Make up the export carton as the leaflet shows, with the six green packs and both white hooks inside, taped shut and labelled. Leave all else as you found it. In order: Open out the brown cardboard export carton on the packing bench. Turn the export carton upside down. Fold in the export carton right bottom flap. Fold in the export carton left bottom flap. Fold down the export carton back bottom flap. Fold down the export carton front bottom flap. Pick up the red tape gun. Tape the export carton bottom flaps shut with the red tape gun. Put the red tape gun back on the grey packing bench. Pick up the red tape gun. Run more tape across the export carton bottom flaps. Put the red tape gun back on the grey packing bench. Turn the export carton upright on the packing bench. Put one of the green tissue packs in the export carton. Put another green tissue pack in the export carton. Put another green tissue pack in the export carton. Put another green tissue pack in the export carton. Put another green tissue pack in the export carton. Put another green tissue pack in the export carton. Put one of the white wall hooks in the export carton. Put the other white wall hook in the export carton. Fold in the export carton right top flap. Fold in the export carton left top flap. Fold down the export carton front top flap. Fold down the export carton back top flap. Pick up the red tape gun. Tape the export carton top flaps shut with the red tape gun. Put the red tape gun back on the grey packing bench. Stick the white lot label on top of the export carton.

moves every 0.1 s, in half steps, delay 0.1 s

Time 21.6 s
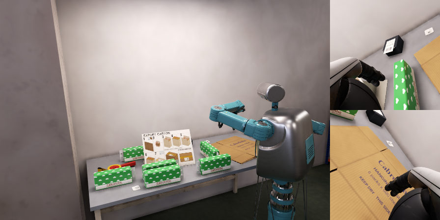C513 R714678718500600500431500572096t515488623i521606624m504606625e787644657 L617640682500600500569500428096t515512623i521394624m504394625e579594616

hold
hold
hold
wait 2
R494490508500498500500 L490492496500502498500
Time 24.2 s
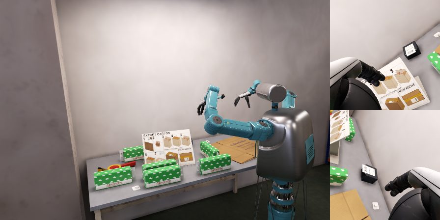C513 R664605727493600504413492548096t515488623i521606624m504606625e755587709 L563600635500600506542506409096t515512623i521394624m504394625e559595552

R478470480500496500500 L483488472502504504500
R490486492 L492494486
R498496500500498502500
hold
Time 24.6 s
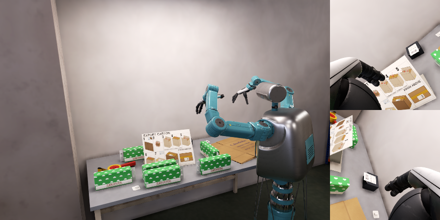C513 R659597723493600504411492545096t515488623i521606624m504606625e750581709 L559597628497600509539509408096t515512623i521394624m504394625e560596546

hold
B500499499
B503491489
B508479471
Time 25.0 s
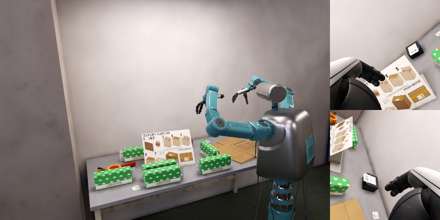C513 R659597723492600504411491544096t515488623i521606624m504606625e751581709 L559597628497600508539509408096t515512623i521394624m504394625e560596546

B512467457
B512464453
B510470461
B506483478
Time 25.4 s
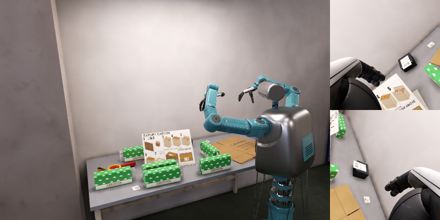C513 R680598738492600505417491554096t515488623i521606624m504606625e770581712 L570597655498600508528508405096t515512623i521394624m504394625e562596572

hold
R493498493
hold
hold
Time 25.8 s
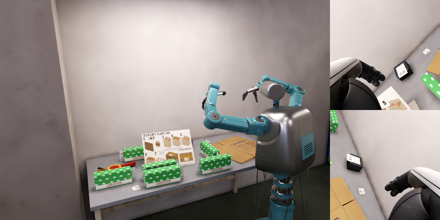C513 R688597741493600505419491557096t515488623i521606624m504606625e777581713 L574597663498600509525509404096t515512623i521394624m504394625e564596582

hold
hold
hold
hold
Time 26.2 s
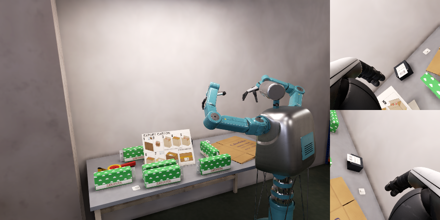C513 R688597741493600505419491557096t515488623i521606624m504606625e776581713 L574597663498600509525509404096t515512623i521394624m504394625e563596581

hold
E492502
E471507
E441513
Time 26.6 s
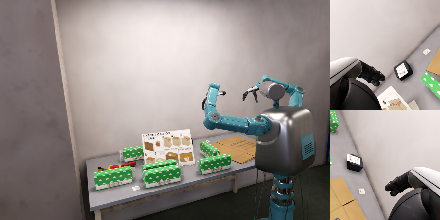C513 R688597741493600505419491557096t515488623i521606624m504606625e776581713 L575597663498600509525509404096t515512623i521394624m504394625e563596581

E409520
E382527
E362531
E353534
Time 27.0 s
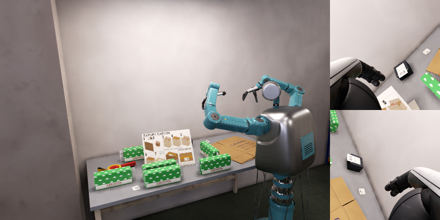C513 R688597741493600505419491557096t515488623i521606624m504606625e776581713 L574597663498600509525509404096t515512623i521394624m504394625e563596581

E355533
E367530
E389525
E420518
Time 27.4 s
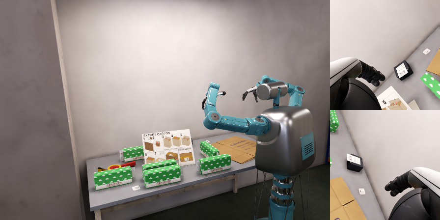C513 R688597741493600505419491557096t515488623i521606624m504606625e776581713 L574597663498600509525509404096t515512623i521394624m504394625e563596581

E454511
hold
hold
hold
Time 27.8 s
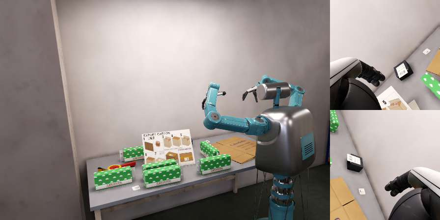C513 R688597741493600505419491557096t515488623i521606624m504606625e776581713 L574597663498600509525509404096t515512623i521394624m504394625e563596581

hold
hold
hold
R505512505502498500500t500503501i500497501m500497500 L505512505500498500500t500497501i500503501m500503500
R513528510504496502500t500508501i500492501m500491500 L513528510498496502500t500492501i500508501m500509500
